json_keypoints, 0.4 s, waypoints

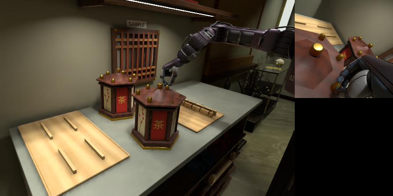R 510 -209 228, -1 0 -100, 95 -31 -1, 7, tips 13 29 104, 20 50 105, 6 48 105, -9 34 56, -18 32 50. Base. Camera 619 519 446, -3 -93 -37, -100 1 6
{"arm": {"points": [510.3, -209.4, 348.3, 496.8, -204.9, 228.4, 522.5, -213.2, 228.2], "thumb": [13.0, 29.4, 104.4], "index": [19.9, 49.6, 105.2], "middle": [5.6, 48.4, 105.3], "ring": [-8.6, 33.9, 55.5], "little": [-18.2, 32.3, 50.4]}, "base": [0.0, 0.0, 0.000]}

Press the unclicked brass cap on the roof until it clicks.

{"arm": {"points": [510.4, -209.2, 341.8, 500.3, -205.7, 221.9, 519.3, -211.9, 221.8], "thumb": [16.4, 56.0, 91.3], "index": [17.4, 35.8, 99.3], "middle": [4.1, 35.0, 97.9], "ring": [-8.4, 33.9, 52.1], "little": [-17.3, 33.0, 47.6]}, "base": [0.3, 0.3, 0.000]}
